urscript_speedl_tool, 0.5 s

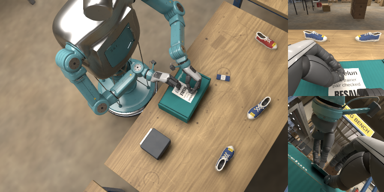R -2 1486 541, 71 57 -41, 51 -82 -26, 23, tips 15 25 125, 21 62 125, 4 63 126. L 70 1495 517, -17 76 -63, -96 1 28, 0, tips 15 -42 124, 22 -51 125, 4 -48 123. Base. Camera 2398, -11 94 31, 99 12 0

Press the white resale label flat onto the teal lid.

speedl(in_tool([0.000, -0.017, -0.027, 0.00, 0.00, 0.00]), a=5) # right
rq_move(205) # right
set_thumb([-0.001, 0.011, 0.001]) # right
set_index([0.000, 0.000, 0.000]) # right
set_middle([0.000, 0.000, 0.000]) # right
speedl(in_tool([0.000, 0.000, 0.000, 0.00, 0.00, 0.00]), a=5) # left
rq_move(255) # left
set_thumb([0.000, 0.000, 0.000]) # left
set_index([0.000, 0.000, 0.000]) # left
set_middle([0.000, 0.000, 0.000]) # left
set_base([0.000, 0.000, 0.000])
